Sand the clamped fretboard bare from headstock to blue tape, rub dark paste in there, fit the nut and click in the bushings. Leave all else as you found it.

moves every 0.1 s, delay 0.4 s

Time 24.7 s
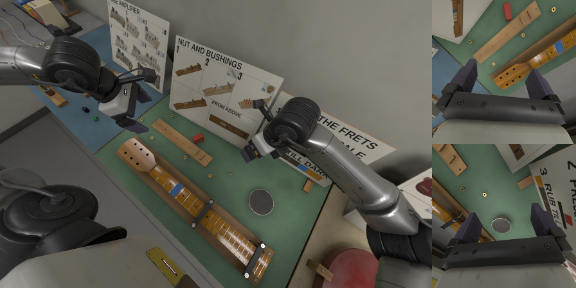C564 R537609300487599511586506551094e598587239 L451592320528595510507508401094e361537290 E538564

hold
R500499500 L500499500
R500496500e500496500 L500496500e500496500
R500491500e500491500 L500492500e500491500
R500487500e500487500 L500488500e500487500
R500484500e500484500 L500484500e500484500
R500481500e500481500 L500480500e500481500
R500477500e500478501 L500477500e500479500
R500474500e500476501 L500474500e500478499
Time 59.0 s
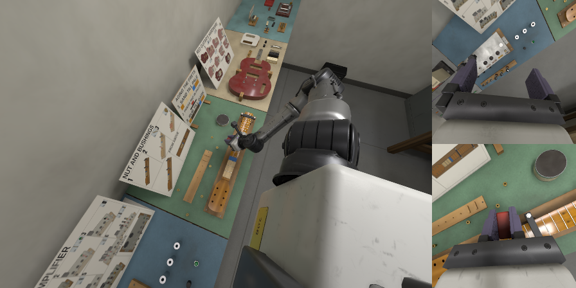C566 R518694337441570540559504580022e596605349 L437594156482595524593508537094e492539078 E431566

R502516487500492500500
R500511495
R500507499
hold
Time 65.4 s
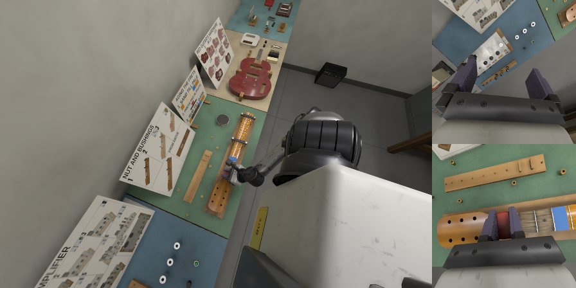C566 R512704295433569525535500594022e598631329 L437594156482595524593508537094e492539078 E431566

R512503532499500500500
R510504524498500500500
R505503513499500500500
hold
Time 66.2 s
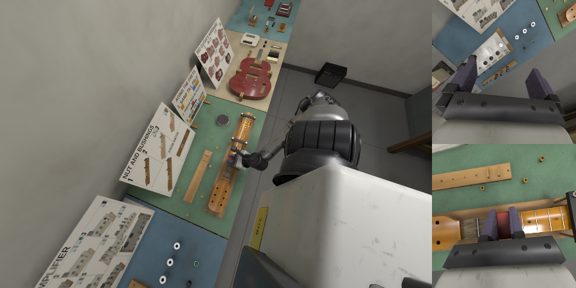C566 R519704315434570529534493594022e598618339 L437594156482595524593508537094e492539078 E431566

R491487502500503500500
R479482502500505501500
R464487503499508501500
R453494503498510501500
R448501503498511501500
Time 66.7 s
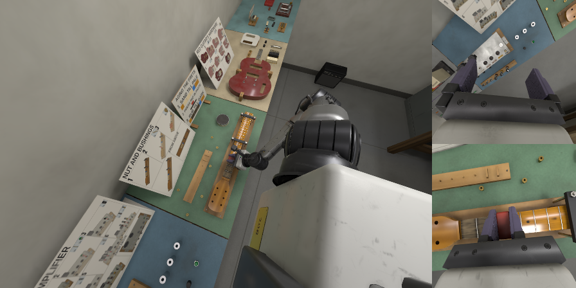C566 R520703315435570530535493593022e598618340 L437594156482595524593508537094e492539078 E431566

R448506503499510501500
R449510503499510501500
R450514503498511501500
R452518503498510501500
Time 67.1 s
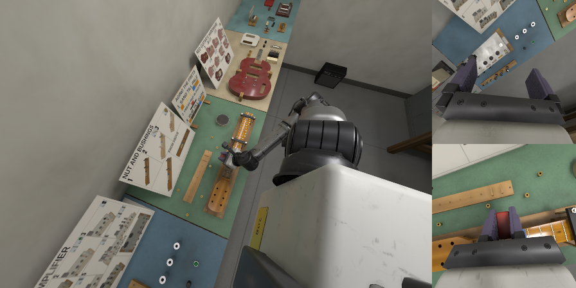C566 R502698317438569537547495588022e590628337 L437594156482595524593508537094e492539078 E431566

R455522503499510501500
R465524502499508501500
R476524501499506501500
R488521501499504501500
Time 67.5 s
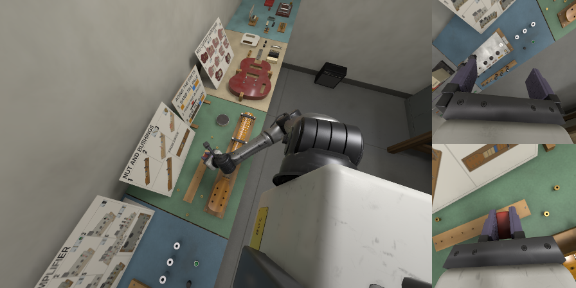C566 R483703318443569544559497581022e578640330 L437594156482595524593508537094e492539078 E431566

R496517501500503500500
R499512500500501500500
R500507500500500500512
R500503500
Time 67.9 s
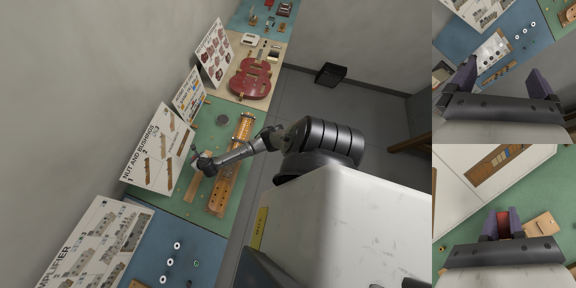C565 R467707322449570550570499572022e563645321 L434588159483595524593508535094e488533081 E431566

hold
R500501500
hold
hold
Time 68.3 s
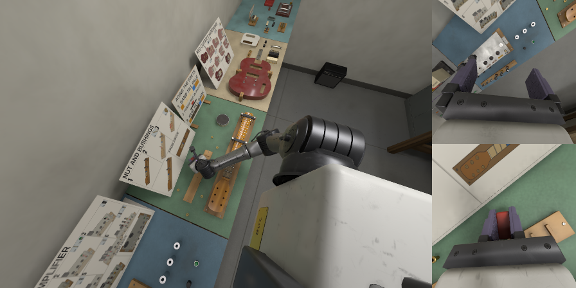C566 R466718319449570551570500571022e561653317 L437594156482595524593508537094e492539078 E431566

hold
hold
R501496500
R501491500
